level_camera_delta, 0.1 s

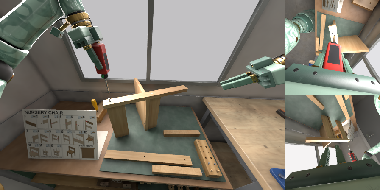R 309 181 306, -71 63 30, -46 -11 -88, 20. L -161 126 377, 28 96 -2, 7 0 100, 42. Base. Head 16 37. Camera 649, 0 60 80, 100 0 0

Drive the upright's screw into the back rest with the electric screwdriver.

R500500500 L497509492500500500490 B500500500
